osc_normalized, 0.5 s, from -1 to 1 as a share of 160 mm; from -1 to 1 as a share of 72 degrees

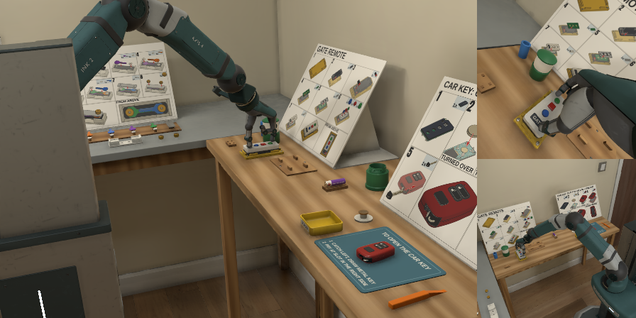R 401 -586 42, 15 5 -99, 28 -96 0, 42, tips 15 9 124, 15 87 125, 6 44 74. Base. Camera -1067 -126 514, 91 -24 -32, -28 -96 -7

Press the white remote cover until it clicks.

[-0.094, 0.046, 0.251, 0.002, -0.001, -0.006, -0.49, 0.000, -0.133, -0.009, 0.000, 0.127, -0.009, 0.000, 0.000, 0.000, 0.000, 0.000, 0.000]
